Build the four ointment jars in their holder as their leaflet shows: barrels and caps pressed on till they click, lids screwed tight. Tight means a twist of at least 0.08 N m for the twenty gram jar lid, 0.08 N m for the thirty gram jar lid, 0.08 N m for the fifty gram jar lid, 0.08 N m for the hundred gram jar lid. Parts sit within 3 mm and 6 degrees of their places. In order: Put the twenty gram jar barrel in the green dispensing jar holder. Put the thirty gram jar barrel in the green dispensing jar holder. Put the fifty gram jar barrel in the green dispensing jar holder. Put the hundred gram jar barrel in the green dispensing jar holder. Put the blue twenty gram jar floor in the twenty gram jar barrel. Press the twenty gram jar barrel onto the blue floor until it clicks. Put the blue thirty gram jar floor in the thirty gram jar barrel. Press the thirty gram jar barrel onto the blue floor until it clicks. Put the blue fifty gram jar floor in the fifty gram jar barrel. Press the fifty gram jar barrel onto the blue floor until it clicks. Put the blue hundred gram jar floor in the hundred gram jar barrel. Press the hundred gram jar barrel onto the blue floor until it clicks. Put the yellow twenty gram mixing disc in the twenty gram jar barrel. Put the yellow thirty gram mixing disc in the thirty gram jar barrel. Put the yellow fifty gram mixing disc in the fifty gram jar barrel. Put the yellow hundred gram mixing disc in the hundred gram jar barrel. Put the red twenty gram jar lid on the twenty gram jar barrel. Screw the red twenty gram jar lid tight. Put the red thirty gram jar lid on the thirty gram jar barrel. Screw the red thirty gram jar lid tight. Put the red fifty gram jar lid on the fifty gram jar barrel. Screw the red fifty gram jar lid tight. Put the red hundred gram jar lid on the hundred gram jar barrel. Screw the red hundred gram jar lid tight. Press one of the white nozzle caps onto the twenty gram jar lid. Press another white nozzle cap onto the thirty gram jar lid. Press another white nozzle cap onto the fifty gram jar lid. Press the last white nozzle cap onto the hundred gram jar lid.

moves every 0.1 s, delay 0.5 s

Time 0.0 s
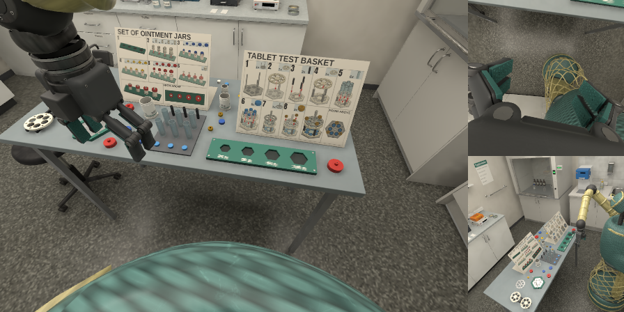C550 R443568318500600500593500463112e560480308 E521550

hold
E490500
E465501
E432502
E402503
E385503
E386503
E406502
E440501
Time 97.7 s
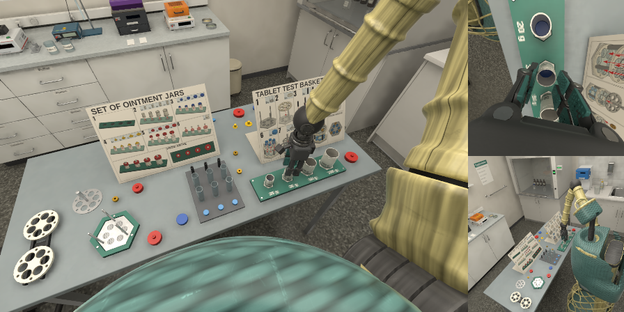C551 R552656365500600500502500600037e583484345 E480551

R496490498500499500500
R492486496500498500500
R484483493500496500500
R475481490500495500503
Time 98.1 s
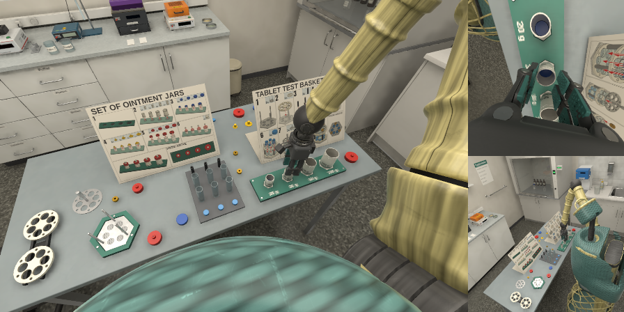C551 R552655365500600500502500600037e584483344 E480551

R466481487500493500500e487488492
R458483483500492500507e480489496
R454487480500491500500
R452490478499490500505
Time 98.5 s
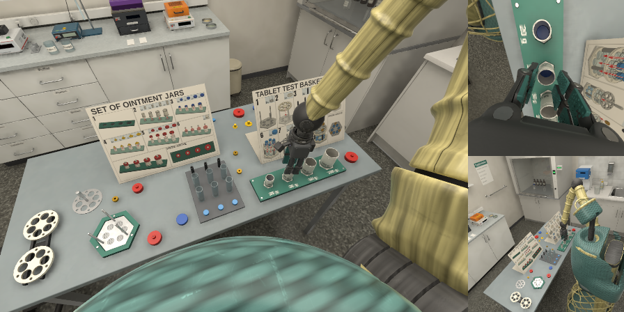C551 R549651364500600500500500600037e585480340 E480551

R450494478499490500500
R450496478500489501504e458497503
R449498478500489501500e459499503
R449499479500489501500
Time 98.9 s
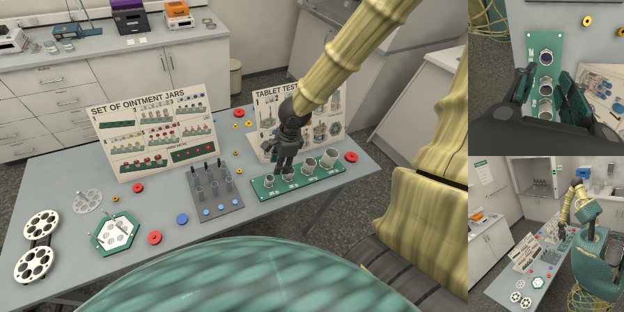C551 R530643357500600501487499599044e574474338 E480551

R449501479499489501500
R448502479499489501503
R449504479499489501500e458507503
R450506479500489501500e458509503
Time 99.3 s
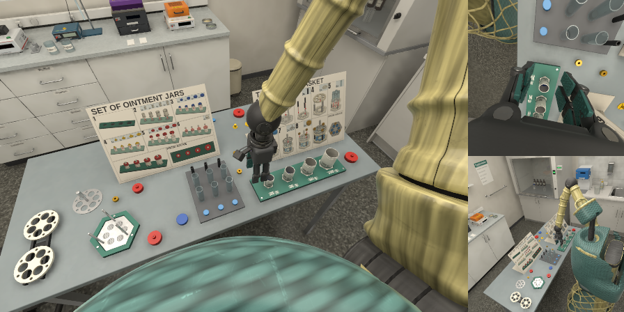C551 R511640348501600501473500596053e554472339 E480551

R451510479500489501500e454512502
R452515479499489501500
R455522480499490501500
R460527482500491501500
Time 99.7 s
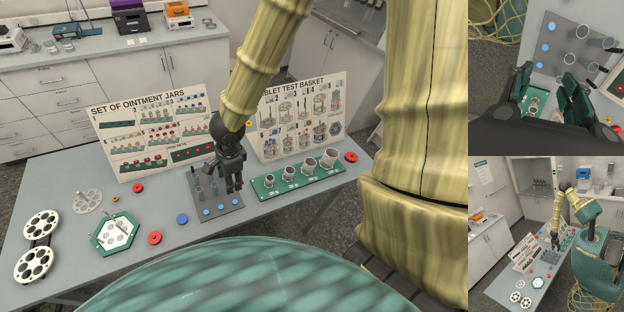C551 R489641339501600500457500590056e533473339 E480551

R467530484500492501500e444521492
R473531487500493501500e450523493
R482527492500495501500e459520493
R490522495500497501500e474517499
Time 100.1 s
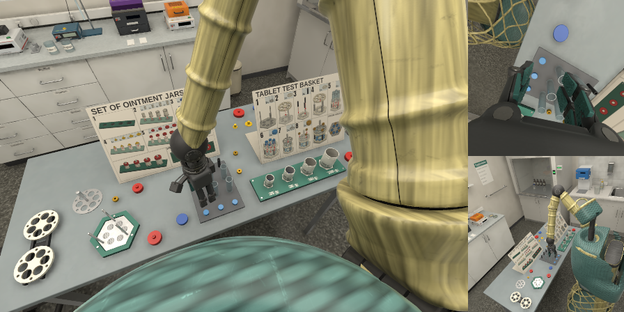C551 R468646330501600500443501582056e511479340 E480551

R495514498e490513505
R499508500e498508506
hold
hold
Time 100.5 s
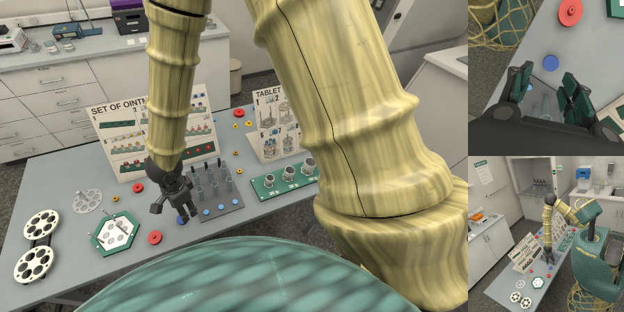C551 R454659323501600500434501575056e489489337 E480551

hold
hold
R500500500
hold
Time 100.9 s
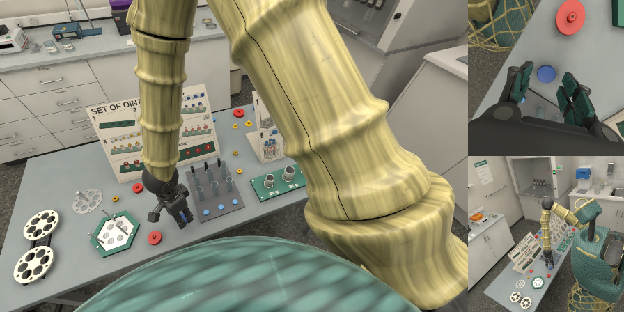C551 R452665322500600500432500574056e486493339 E480551

R500500500
hold
hold
R500503500e502505506
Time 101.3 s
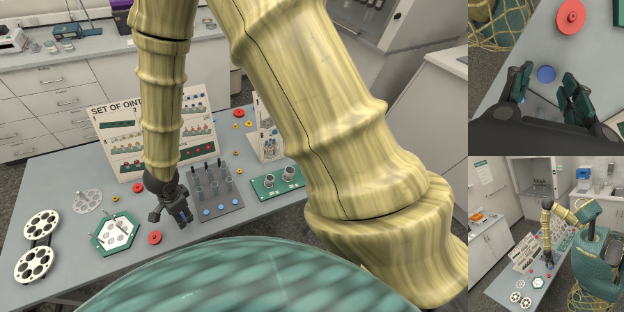C551 R452665322500600500432500574056e486493339 E480551

R500507500e503509510
R500510501e501512511
R500511500e500513511
R499510500e501512511
R499507500e504511511
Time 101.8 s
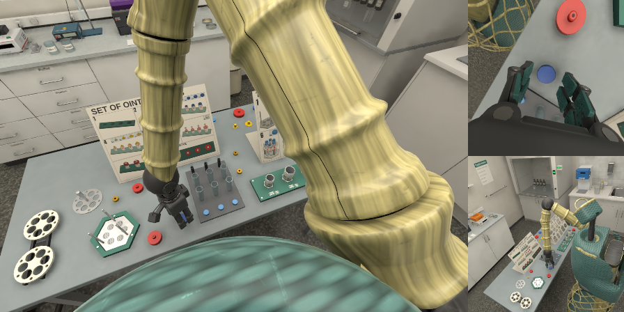C551 R452666323500600500432500574056e487494340 E480551

R500503500
hold
hold
R500500500500500500460
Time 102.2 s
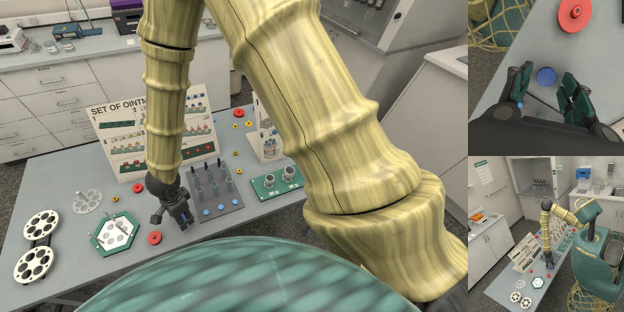C551 R452670323500600500432500574056e487499345 E480551

R500500500500500500460
R500500500500500500460
R500500500500500500462
hold
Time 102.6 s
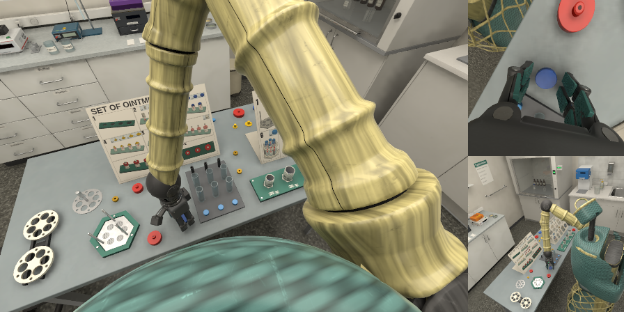C551 R452671323500600500432500574056e488501347 E480551

hold
R500497500
R501493500
R503486499500501500500
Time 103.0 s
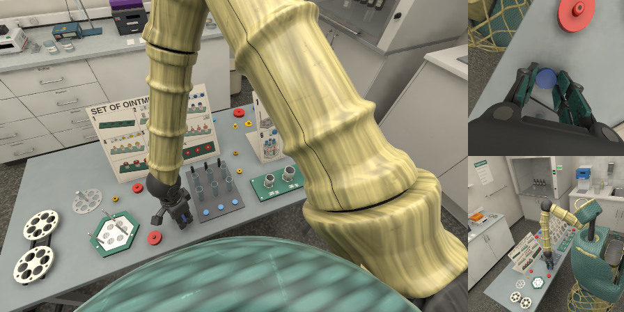C551 R452671323500600500432500574037e488501347 E480551

R507479500500502500500
R514471501500504500500
R522467502500506500500e540473500
R531467505499508500500e549473501
R537469510499509500500e553474500
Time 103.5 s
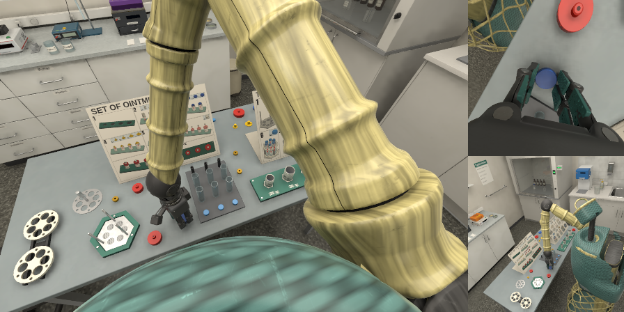C551 R453668323500600500433500574037e491498346 E480551

R541474515500509499500e556478501
R543480519500510499500e557484502
R545485522500511499500e557488502
R546488525500511499500
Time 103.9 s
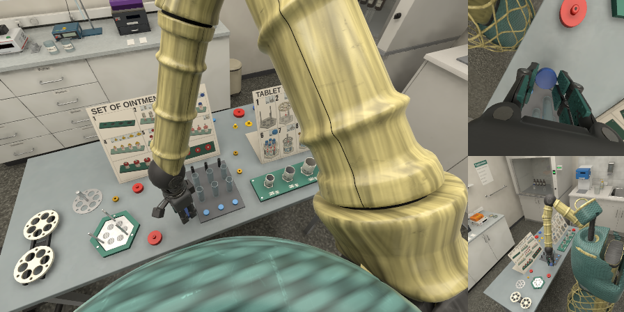C551 R460656324499600501438499579037e507486345 E480551

R547491526500511499500
R547493526500511499500e556496498
R547494526500511499500e556498497
R547494526500511499500e555499494
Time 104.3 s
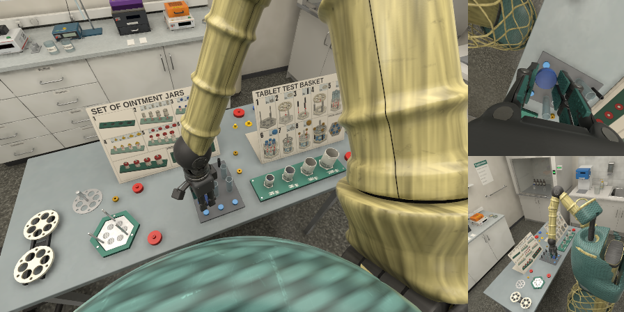C551 R481644332499600500452500588037e532478345 E480551

R548495525501511499500e553500490
R549496524501511499500
R549496523500511499500
R549496523500511499500e549503484
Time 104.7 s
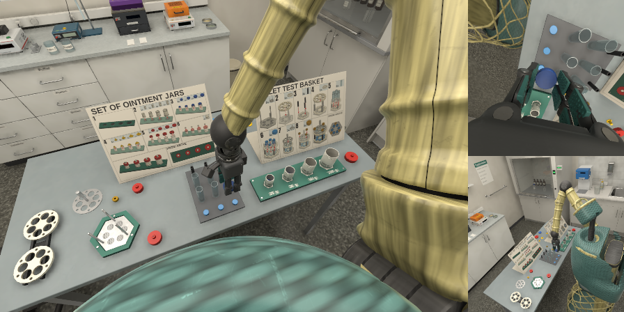C551 R499641342499600500466500594037e558476344 E480551

R549498523501511499500e546505483
R549499524501511498500e543506483
R549500523500511498500
R548503523500510499500
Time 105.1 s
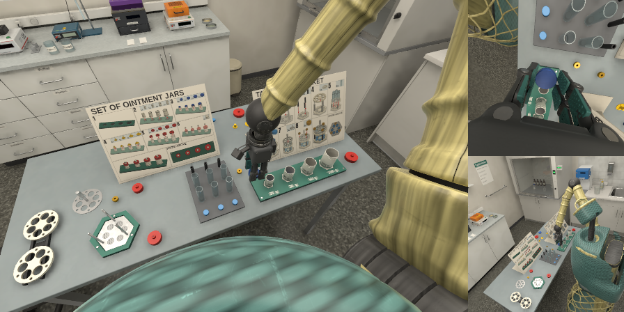C551 R523638354499600500484500599037e583477338 E480551

R545507522500509499500e528510490
R541510521501508499500e522511494
R534514517501507498500e513510500
R526516512500505498500e506510505
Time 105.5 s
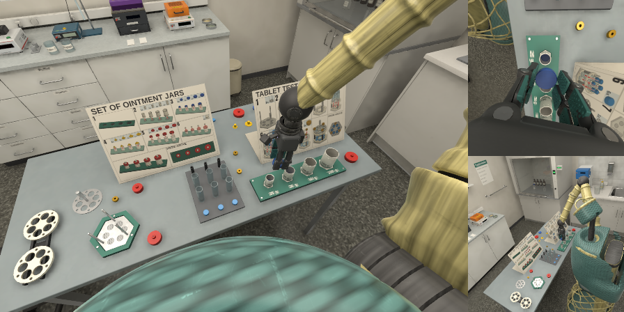C551 R542638362499600500498500600037e605481330 E480551

R516515509500504499500e501508508
R509512505e498506508
R504508502e497503507
R501505500e497502505
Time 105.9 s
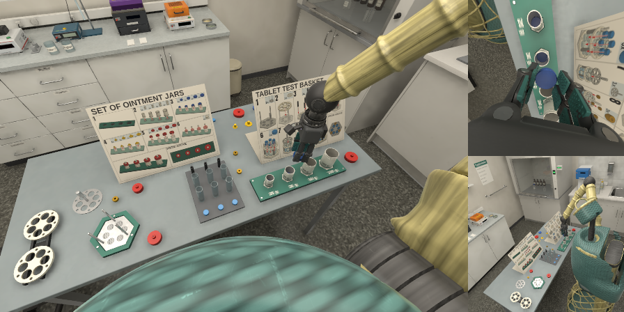C551 R562642372499600500513500599037e616487327 E480551

R500502500e498501503
R500501500e499501501
R500501500500501500500e499501501
Re499501501
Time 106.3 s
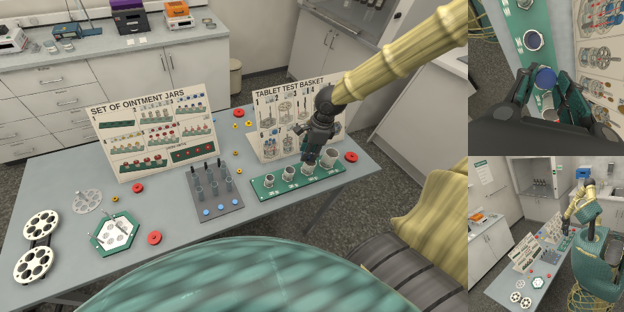C551 R568648374499600500516500599037e617490330 E480551

hold
hold
hold
hold
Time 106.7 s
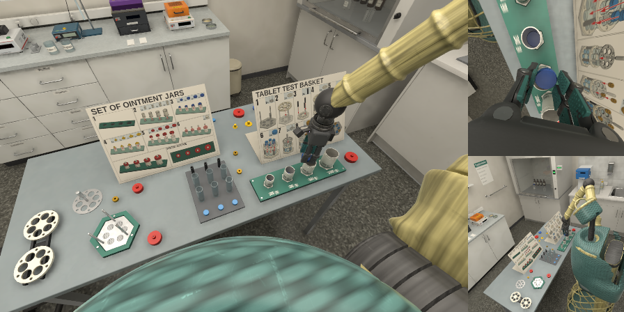C551 R568649374500600500517500599037e616490331 E480551

hold
R499500499
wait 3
R501501499
R503502499
R505502498
R507502498
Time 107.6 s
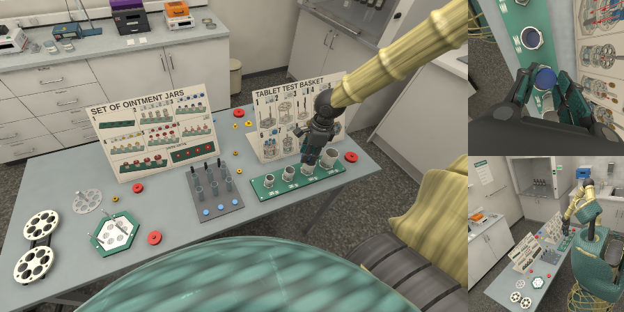C551 R568649374500600500517500599037e616490331 E480551

R507503498
R507503498e504502499
R506504498e503502500
R504504499e501502501
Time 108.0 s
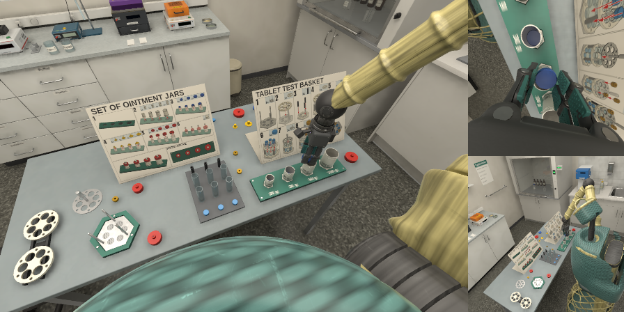C551 R569650374500600500517500599037e616490331 E480551

R501504499e500502502
R500503499e499502503
R499505500e497502505
R499507500e497504506
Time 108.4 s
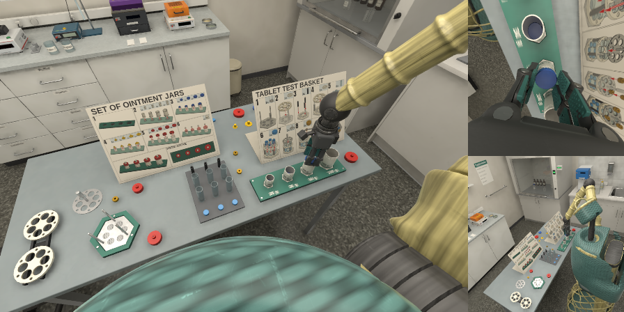C551 R572652373500600500517500599037e618491330 E480551

R499505500e498503504
Re500501501
hold
hold
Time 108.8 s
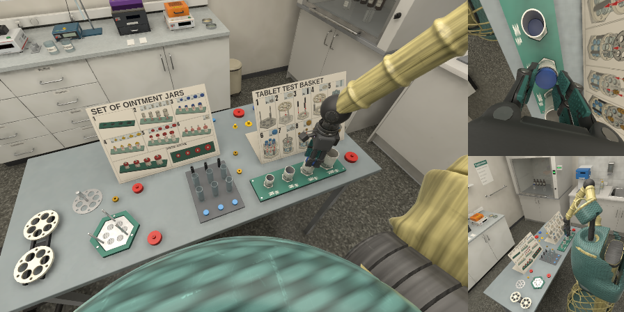C551 R573654373500600500517500599037e618492332 E480551

R500501499500500500510
R500501499500500500506
hold
hold
R499499500
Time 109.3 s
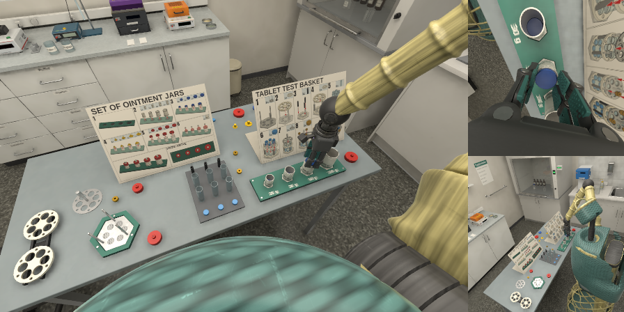C551 R573655373500600500517500599037e617493333 E480551

R499496500
R500495500
hold
hold
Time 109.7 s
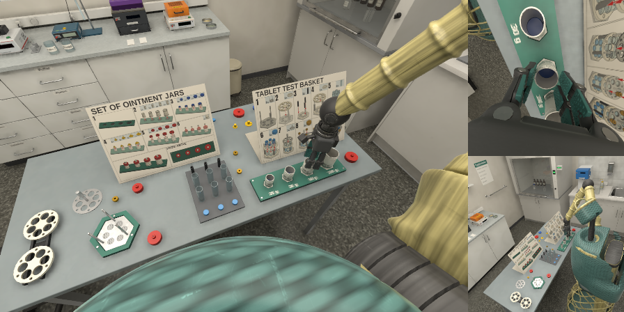C551 R573655373500600500517500599044e617492333 E480551

hold
R499497500
R498492501
R497484504
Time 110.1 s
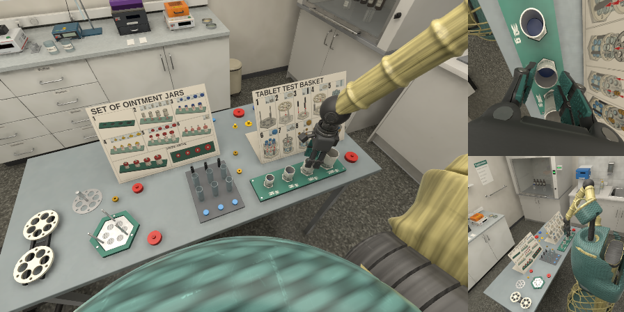C551 R573654373500600500517500599043e617492332 E480551

R496477508500501500500e509493485
R494469514500502500500e510492482
R493463519500503500500e508491482
R490459525500503500500e505492485
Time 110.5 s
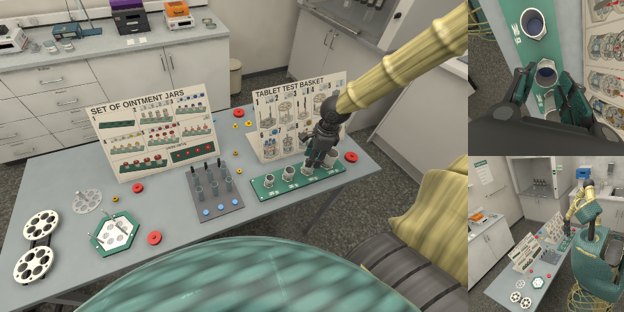C551 R573652373500600500517500599043e618491330 E480551

R488458529500503500504e501494491
R487460533500503499500e497495496
R486461535500503499505e494496501
R485463536500504500500
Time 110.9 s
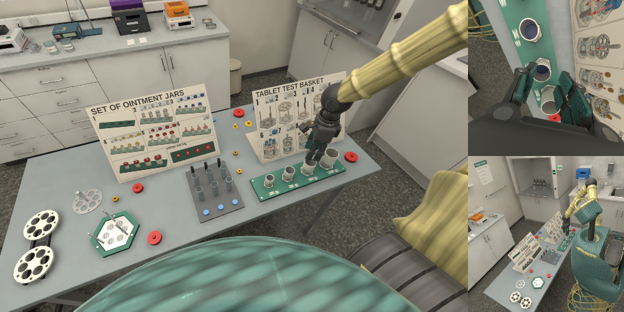C551 R571641378500600500519500598043e621488323 E480551

R485464538500504500504
R485467539500504500500
R484469541500504500503e484500515
R483474543500504500500e482503519
